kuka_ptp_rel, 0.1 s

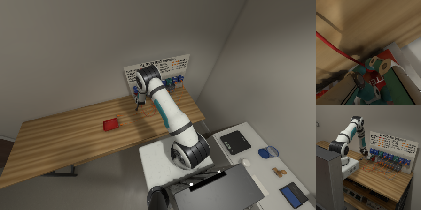R joints -14 62 97 25 -21 -13, 716 121 55, 65 0 -76, 76 1 65, 35, tips 0 28 100, 8 -6 147, 16 19 107, -16 17 107, -9 -7 148. Torso joints 875. Camera 8 165 949, 53 -19 -82, -33 -95 0

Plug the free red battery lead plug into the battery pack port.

PTP_REL {A1 0.01, A2 -0.01, A3 -0.10, A4 0.13, A5 0.10, A6 -0.15}
SET_index({index_x -0.2, index_y 2.4, index_z -0.6})
SET_little({little_x 1.1, little_y 2.3, little_z -1.5})
